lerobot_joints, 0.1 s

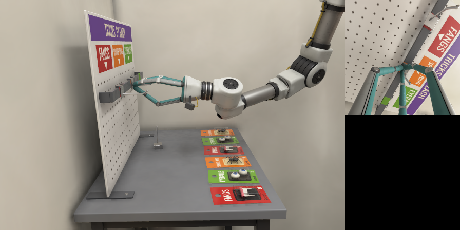R joints -2 21 -8 84 -102 -30 125, 663 -378 1068, 93 -34 11, -12 0 99, 0, tips 0 -4 199, 6 4 199, -6 4 199. Torso joints 545. Base. Camera 808 487 1192, -28 -93 -25, -95 30 -5
{"j1.pos": -1.8, "j2.pos": 20.7, "j3.pos": -7.7, "j4.pos": 84.3, "j5.pos": -101.9, "j6.pos": -30.0, "j7.pos": 125.3, "grip.pos": 0, "thumb_x.pos": 0.0, "thumb_y.pos": -3.9, "thumb_z.pos": 199.3, "index_x.pos": 6.5, "index_y.pos": 4.3, "index_z.pos": 199.3, "middle_x.pos": -5.8, "middle_y.pos": 3.9, "middle_z.pos": 199.3, "t1.pos": 545.0, "forward.pos": 0.0, "left.pos": 0.0, "turn_left.pos": 0.0}

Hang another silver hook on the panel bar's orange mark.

{"j1.pos": -1.9, "j2.pos": 20.7, "j3.pos": -7.8, "j4.pos": 84.4, "j5.pos": -101.9, "j6.pos": -30.0, "j7.pos": 125.3, "grip.pos": 0, "thumb_x.pos": 0.0, "thumb_y.pos": -3.9, "thumb_z.pos": 198.8, "index_x.pos": 6.0, "index_y.pos": 3.8, "index_z.pos": 198.8, "middle_x.pos": -5.3, "middle_y.pos": 3.4, "middle_z.pos": 198.8, "t1.pos": 545.0, "forward.pos": 0.0, "left.pos": 0.1, "turn_left.pos": 0.0}
